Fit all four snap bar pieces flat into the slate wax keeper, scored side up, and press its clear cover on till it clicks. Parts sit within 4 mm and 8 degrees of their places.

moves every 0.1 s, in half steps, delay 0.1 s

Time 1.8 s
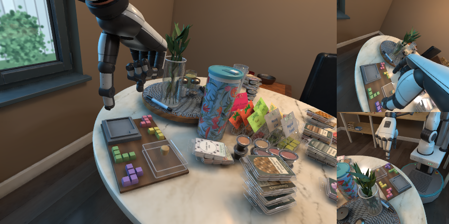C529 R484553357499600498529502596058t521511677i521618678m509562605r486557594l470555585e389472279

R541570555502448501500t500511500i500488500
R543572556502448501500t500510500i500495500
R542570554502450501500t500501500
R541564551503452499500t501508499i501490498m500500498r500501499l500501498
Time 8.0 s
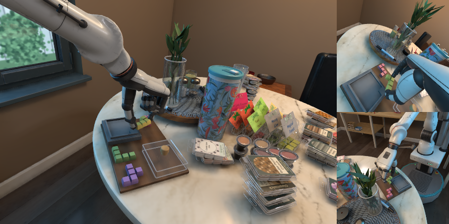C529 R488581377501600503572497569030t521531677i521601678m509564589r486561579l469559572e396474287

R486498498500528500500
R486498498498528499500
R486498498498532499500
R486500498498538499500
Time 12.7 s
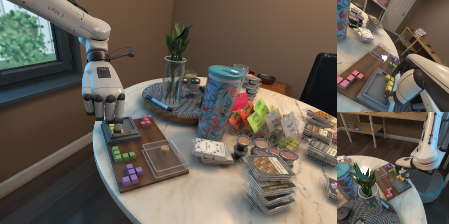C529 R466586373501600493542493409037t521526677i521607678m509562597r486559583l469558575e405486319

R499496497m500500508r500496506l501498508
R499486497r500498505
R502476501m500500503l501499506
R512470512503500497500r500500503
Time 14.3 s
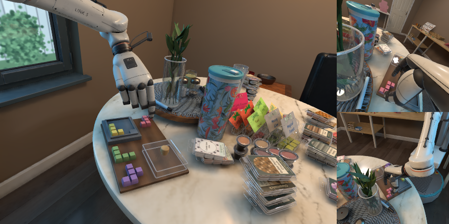C529 R490581397520597509542500409037t521526677i522607678m509562605r486557593l470555585e412494329

hold
R499500497t500499500i500501500
R499508497
R499520497
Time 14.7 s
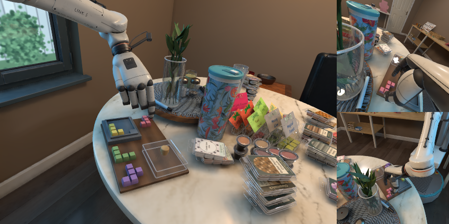C529 R490581397520597509542500409038t521525677i522608678m509562605r486557593l470555585e412494329

R501528498
R501530498503500499500
R499526497
R499520497
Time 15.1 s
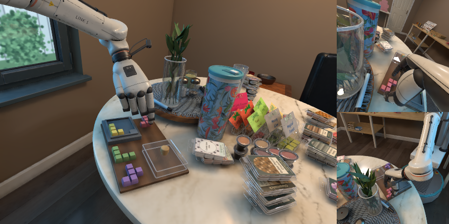C529 R490588397521597510542500409038t521525677i522608678m509562605r486557593l470555585e412495330

R498514499
R499510497
R499504497
R501500498
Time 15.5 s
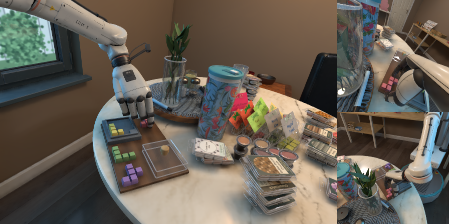C529 R489591397521597510542500409038t521525677i522608678m509562605r486557593l470555585e413496331

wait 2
Rt500504500i500497500
Rt500506500i500495500
Ri500495500
Rt500505500i500495500
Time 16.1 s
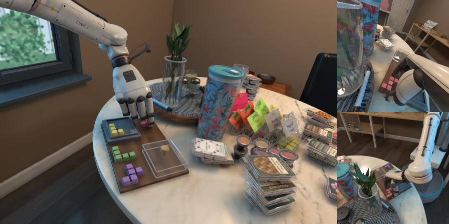C529 R490591397521597510542500409032t521529677i522605678m509562605r486557593l470555585e413496331

Rt500504500i500495500
Rt500502499i500497499
Rt500508498i500492498m500500497r500501497l500501497
Rt501513497i501486497m500499495r500500496l501501496
Rt501515497i501486497r500500496
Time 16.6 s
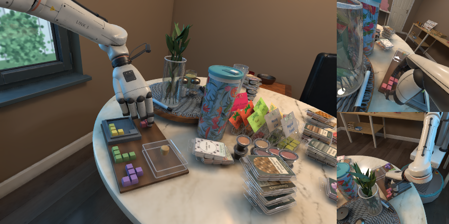C529 R490591397521597510542500409029t521531676i522602678m509562603r486557592l470556583e413496331

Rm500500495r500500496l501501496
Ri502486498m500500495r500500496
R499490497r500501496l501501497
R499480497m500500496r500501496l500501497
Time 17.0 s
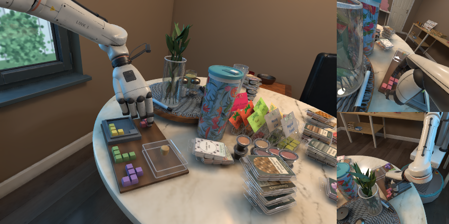C529 R490591397521597510542500409028t521532676i522601678m509561597r486557586l470557578e413496331

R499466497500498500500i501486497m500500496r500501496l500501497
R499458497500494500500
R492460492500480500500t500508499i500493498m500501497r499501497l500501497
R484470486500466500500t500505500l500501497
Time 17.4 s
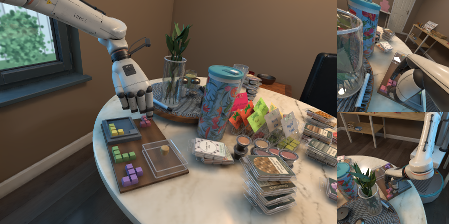C529 R489584397520597511546500411007t522545673i523588675m509561592r486558582l470558575e410492327

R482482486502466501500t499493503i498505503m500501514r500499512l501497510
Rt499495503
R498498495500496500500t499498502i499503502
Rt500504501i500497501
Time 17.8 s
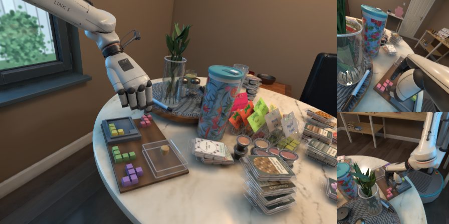C529 R486581395517597515561501421013t521543676i521592678m509562604r486557593l470555584e407486320

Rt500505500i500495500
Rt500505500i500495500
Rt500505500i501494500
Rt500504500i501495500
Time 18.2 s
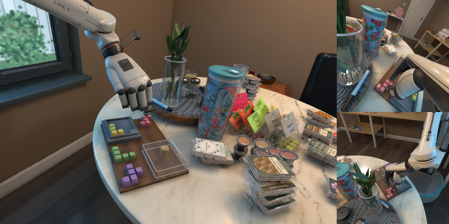C529 R486581395518597515561501421004t521549677i522586678m509562606r486557594l470555585e407486320

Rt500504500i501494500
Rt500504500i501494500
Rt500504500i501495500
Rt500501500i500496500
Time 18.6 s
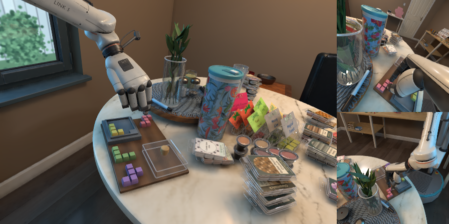C529 R486581395518597515561501421000t522554677i523578679m509562606r486557594l470555585e407486320

R503498499500504500500t500493500i499508500
R504498502500510500500t500486500i498514499
R507498503500518500500t500483500i498519499
R512498507500524500500t500482500i499518500
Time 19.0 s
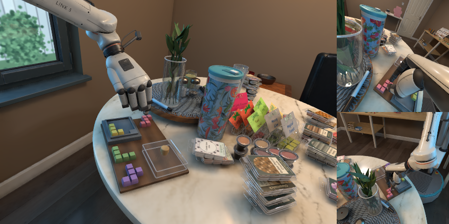C529 R487581395518597514557501418008t522545677i522587678m509562606r486557594l470555585e408489323

R512498507500524500500t500483500i500518500
R511498505500520500500t500488500i500512500
R505498502500512500500
hold
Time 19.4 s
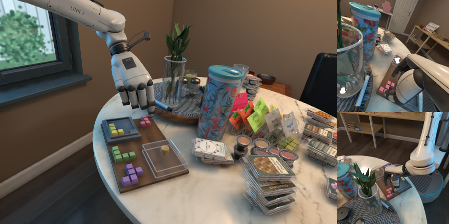C529 R490580397520597510543501410037t521526677i522608678m509562606r486557594l470555585e412494329

R501498498500500500500
hold
hold
hold
R498508499
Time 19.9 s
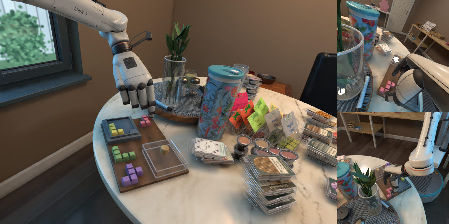C529 R490580397520597510542501409039t521525677i522608678m509562606r486557594l470555585e412494329

R498520499
R498530499500498500500
R499532497
R497528497
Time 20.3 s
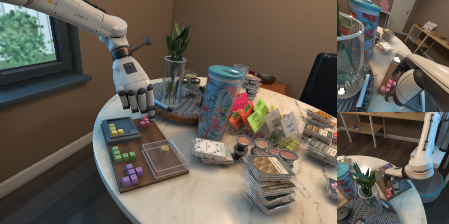C529 R489586397520597510543500410039t521525677i522608678m509562606r486557594l470555585e412495330

R497522497
R498514499
R501510498
hold
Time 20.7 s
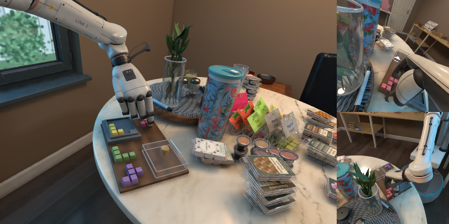C529 R489591397520597510543500410039t521525677i522608678m509562606r486557594l470555585e412496331

R501500498
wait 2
R499498497t500505500i500498500
Rt500507500i500496500
hold
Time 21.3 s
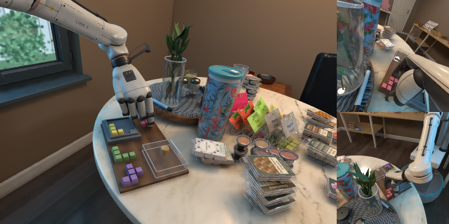C529 R489591397520597510543500410034t521529677i522606678m509562606r486557594l470555585e412496331

Rt500505500i500496500
Rt500505500i500496500
Rt500500499i499500500
Rt500505499i500495499m500500498r500500499l500500499
Rt501511498i501489498m500499495r500500496l500500496
Rt501515497i502486497l501500496
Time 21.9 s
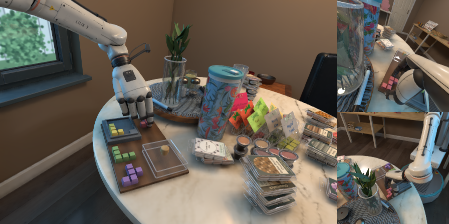C529 R489591397520597510543500410028t521533676i521603678m509562603r486557592l470555583e412496331

Ri502487498m500500495r500500496l501501496
Rt501514497i501486498m500500495r500500496l501501496
R501490498i501486498r500500496
R501480498m500500496r500501496l500501497
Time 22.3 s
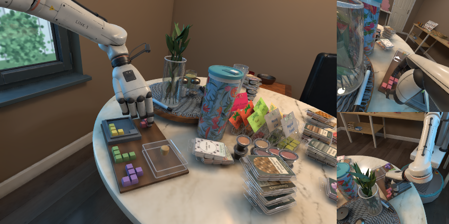C529 R489590397520597510543500410027t522534676i521603678m509562597r486557587l470556578e412496331

R499466497m500500496r499501496l500501497
R497458497500494500500
R492460492502480501500m500500496r499501496l500501497
R486468487503468499500
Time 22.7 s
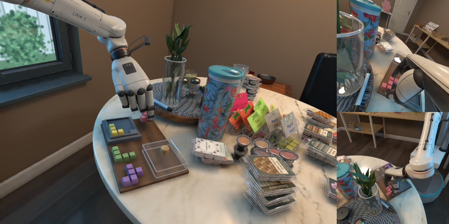C529 R488582396519597513552501414027t522534676i521603678m509562592r486558582l469558574e410492327

R479478482503456499500m500501497r500502498l500501498
R474488480502450501500
R473494477502446501500m500502498r500502499l500501499
R473496477502444501500
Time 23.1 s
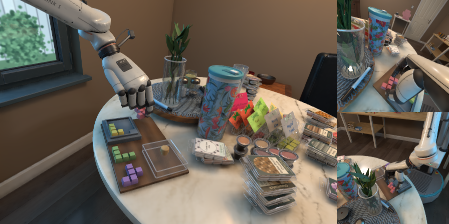C529 R483580393513597519577502436028t522534676i521603678m509563589r486560580l469559573e403481311

R473496477502444501500
R475496478502444501500
R475496478502444501500
R475496478501444503500
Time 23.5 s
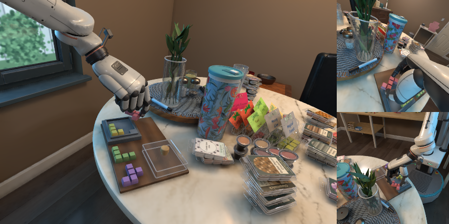C529 R477580389503597524597503475028t521534676i521603678m509564589r486560580l469559572e396475295

R475496478501444503500
R477496479502446501500
R478496481502450501500
R482496486501456503500
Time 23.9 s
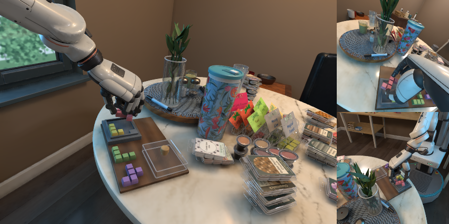C529 R470580385490597522598505520028t522534676i521603678m509564589r486560580l469559572e391473284

R486498487501462503500
R490498489501470503500
R491498490501478503500
R494498493502484501500
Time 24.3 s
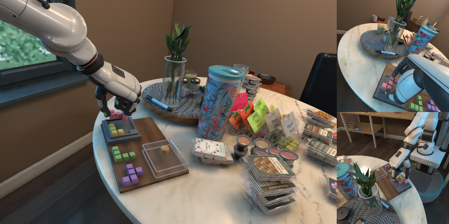C529 R468580383485597520592506539028t522534676i521603678m509564589r486560580l469559572e389473281

R497498497500490500500
hold
hold
R499502497503502497500
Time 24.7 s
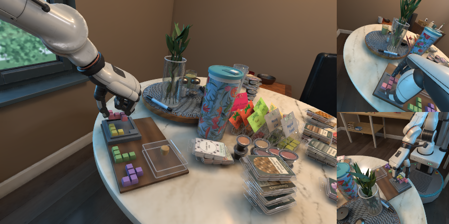C529 R467580383484597519590506543028t522534676i521603678m509564589r486560580l469559572e389473280

R498508495505502493500
R496514494504500495500
R497518497502500496500
R499518497501500498500
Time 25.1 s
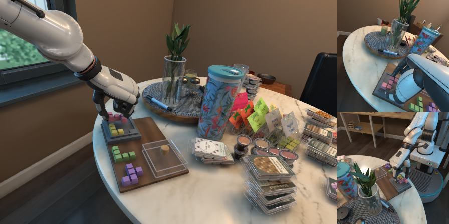C529 R467583382488597522590502543028t522534676i521603678m509564589r486560580l469559572e388472280

R498516499
R498512499
R498510499
R498506499
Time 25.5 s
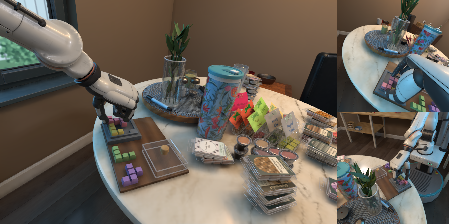C529 R467586382488597522590502543028t522534676i521603678m509564589r486560580l469559572e389473281

R498504499
hold
Rt500513497r499501499
hold
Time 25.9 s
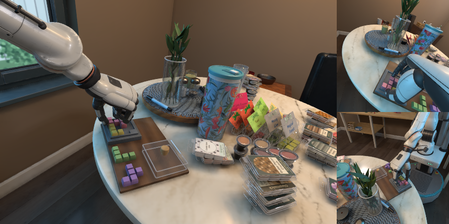C529 R467586382488597522590502543028t521534676i521603678m509564589r485561579l469559572e389473281

hold
Rt500507499i501493499
Rt501500500i500499500r501500500
Rt500499500i500501500
Rt500498500i500501500
Rt500498500i500502500
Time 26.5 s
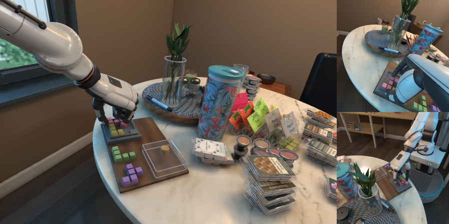C529 R467586382488597522590502543031t521532676i521605678m509564589r486561580l469559572e389473281

Rt500497500i500503500r499500500
Ri500503500
Rt500496500i500501500m500498507r500499502l500499502
Rm500499508r500497509l501497508
Ri500499500m500501510r500498506l501498505
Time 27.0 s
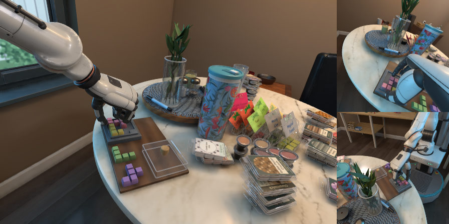C529 R466586382488597522590502543035t521528676i521608678m509562593r486560581l469559573e389473281

R499492497t500498500m500500509l501498508
R499480497m500499507r500500503l501499506
R501474494498506499500m500499505
R502476486496520498500r500500503
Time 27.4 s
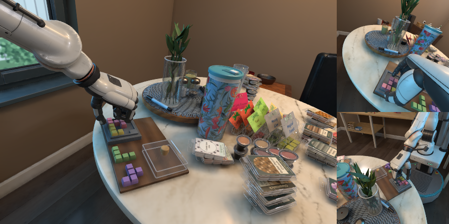C529 R466584382488597522591501542037t521526676i521607678m509562603r486558588l470556583e388472279

R502482477495534498500r500500503
R506488467495544498500r500500503
R507494464492550499500
R508500462489554500500r500499502
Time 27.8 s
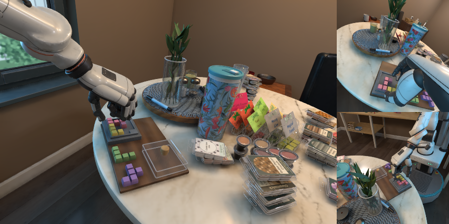C529 R468580376496598521599501516037t521526676i521607678m509562605r486558592l470556584e386472277

R510500463489556500500
R511500461489556500500
R511500461488556501500
R511502461488556503500
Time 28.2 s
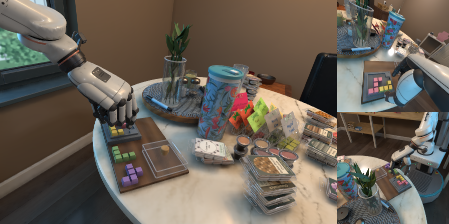C529 R470580368503599515597501474037t521526676i521607678m509562605r486557594l470556584e389473282

R511502461489556506500
R511502461489556506500
R511502461489556506500
R510502463490554507500
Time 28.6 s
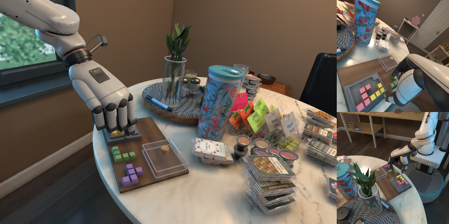C529 R472580359505600506577500436037t521526676i521607678m509562605r486557594l470556584e394474291

R511502465492548508500
R509502469495542507500
R508502473495534507500
R504502480496524505500
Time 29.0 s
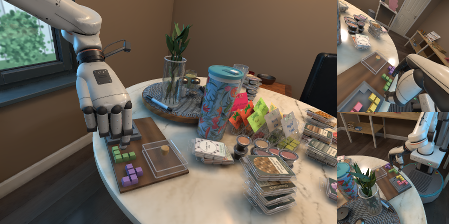C529 R474580351501600501549500413037t521526676i521607678m509562605r486557594l470556584e400476298

R504500486497516503500
hold
R499500497499502502500
hold
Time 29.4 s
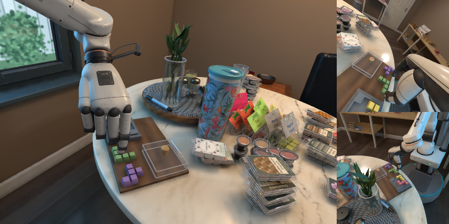C529 R474580350499600499542499409037t521526676i521607678m509562605r486557594l470556584e401477300

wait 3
R501500498
R502500496
hold
R501498498
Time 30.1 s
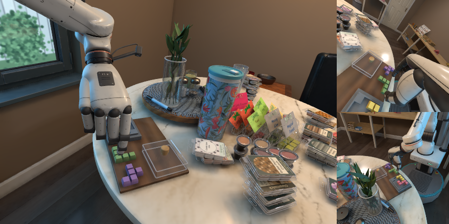C529 R475581349499600499542500409037t521526676i521607678m509562605r486557594l470556584e401477300

hold
hold
R498508499
R498518499
R500528500
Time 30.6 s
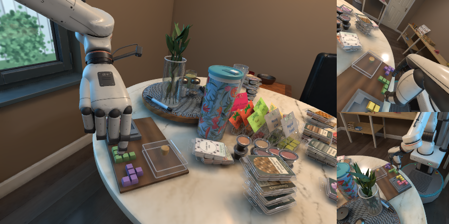C529 R475582350499600499542500409037t521526676i521607678m509562605r486557594l470556584e402477300

R500530500
R498528499
R499522497
R499518497
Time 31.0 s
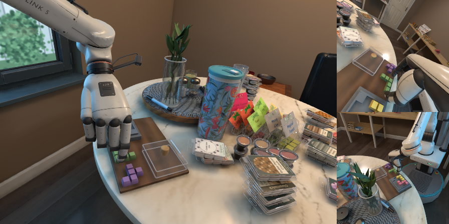C529 R474588350499600499542499409037t521526676i521607678m509562605r486557594l470556584e403478303

R499512497
R500506500
hold
hold
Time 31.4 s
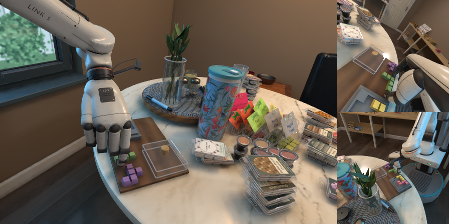C529 R475591350499600499542499409037t521526676i521607678m509562605r486557594l470556584e404478303

R499498497
Rt500501500i500498500
Rt500505500i500495500
Ri500495500
Rt500504500i500495500
Rt500499500i500499500
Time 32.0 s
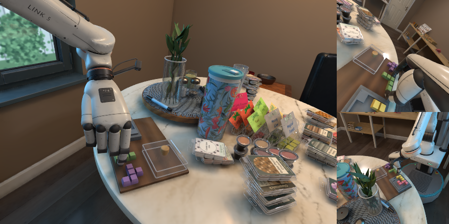C529 R474591350499600499542500409032t521529676i521602678m509562605r486557593l470556584e404478303

Rt501504500i501494499m500500499r500500499
Rt501510499i501489498m500500495r500500496l500500497
Rt501515497i501485497l501500496
Ri501486497m500500495r500500496l501501496
Rt501516497i502485497m500500496r500500496l501501496
Rm500500496r500500496
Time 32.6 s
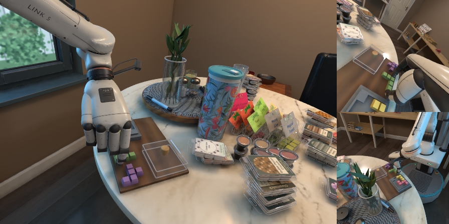C529 R474591350499600499542500409029t521531676i521601678m509562599r486557589l470556580e404478303

R499492497m500500496r500501496l500501497
R501482498m500500496r500501496l500501497
R500468500m500500496r500501496l500501497
R499460502500496500500m500500496r499501496l500501497
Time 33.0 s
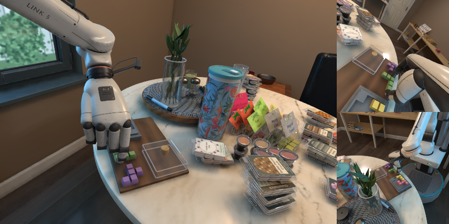C529 R475588350499600499542500409029t521531676i522601678m509562594r486558584l470558576e403478302

R499462506500484500500
R500468511500468500500m500501497r499502498l500501498
R499480517498456499500
R497488521498448499500
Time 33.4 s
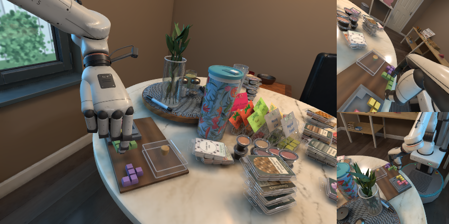C529 R475581352499600498561499420030t521531676i522601678m509563589r486559580l469559573e399476297

R499494522498446499500m500501500r500502499
R497496521501444498500
R497498523501442498500
R497498523501442498500
